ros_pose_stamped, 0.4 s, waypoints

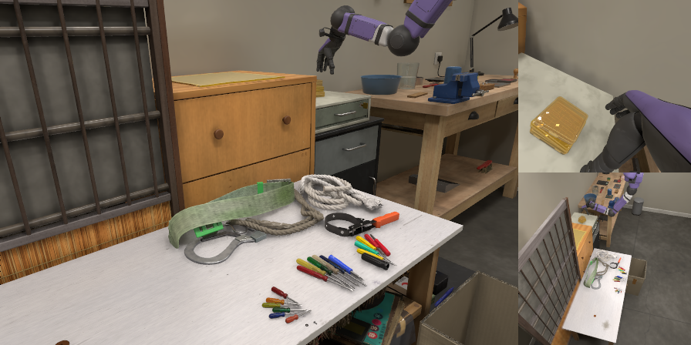R -48 -587 344, 0 0 -100, -37 -93 0, 93, tips 15 -10 122, 21 104 119, 4 105 123, -13 105 120, -28 102 98. Base. Camera 1203 487 473, -59 -73 -34, -77 64 -3
pose: {position: {x: -0.0478, y: -0.5871, z: 0.3439}, orientation: {x: -0.982, y: 0.188, z: -0.001, w: 0.000}}
gripper: {position: 0.0931}
thumb: {thumb_x: 0.0151, thumb_y: -0.0105, thumb_z: 0.1222}
index: {index_x: 0.0214, index_y: 0.1036, index_z: 0.1189}
middle: {middle_x: 0.0042, middle_y: 0.1051, middle_z: 0.1229}
ring: {ring_x: -0.0126, ring_y: 0.1054, ring_z: 0.1196}
little: {little_x: -0.0281, little_y: 0.1017, little_z: 0.0983}
base: {forward: 0.0000, left: 0.0000, turn_left: 0.000}

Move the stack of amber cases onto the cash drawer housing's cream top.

pose: {position: {x: -0.1349, y: -0.5486, z: 0.3418}, orientation: {x: -0.977, y: 0.215, z: 0.009, w: 0.004}}
thumb: {thumb_x: 0.0151, thumb_y: -0.0104, thumb_z: 0.1222}
index: {index_x: 0.0213, index_y: 0.1039, index_z: 0.1191}
middle: {middle_x: 0.0042, middle_y: 0.1050, middle_z: 0.1229}
little: {little_x: -0.0280, little_y: 0.1011, little_z: 0.0986}
